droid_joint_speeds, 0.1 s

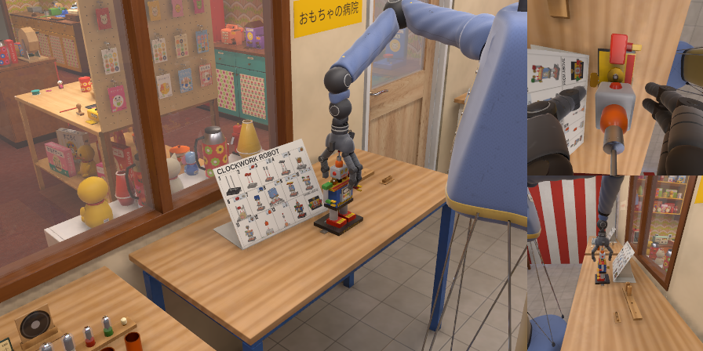R joints 99 45 -120 125 -67 -9 4, 581 -234 192, 1 0 -100, -95 31 -1, 99, tips 0 -61 177, 15 60 178, -15 61 179. Torso joints 887. Base. Camera 20 1373 1000, 43 -80 -42, -89 -46 -5

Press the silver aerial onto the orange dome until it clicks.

[0.00, 0.00, 0.00, 0.00, 0.00, 0.00, 0.00, 0.35, 0.000, 0.000, 0.000, 0.000, 0.000, 0.000, 0.000, 0.000, 0.000, 0.000, 0.000, 0.000, 0.00]
